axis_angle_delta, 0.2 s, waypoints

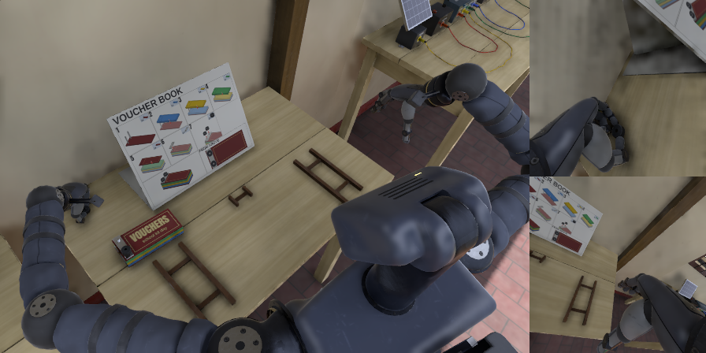R 400 -350 312, 0 0 -100, 100 0 0, 96, tips 15 -12 123, 21 106 124, 4 106 125, -13 107 122, -28 104 102. L 682 398 -3, 0 0 -100, -92 39 0, 11, tips 17 -27 107, 18 -62 109, 6 -43 74, -10 -40 66, -22 -39 59. Base. Camera -34 313 928, 52 -37 -77, -47 -88 10

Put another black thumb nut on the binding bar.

right position: 0.0 0.0 0.0
left position: 0.0 0.0 0.0; gripper: 0.9; thumb: 0.0 -0.2 -0.2; index: 0.0 0.3 -0.3; middle: 0.0 0.0 -0.2; ring: 0.0 0.0 -0.2; little: 0.1 0.0 -0.2
base: 0.0 0.0 0.0
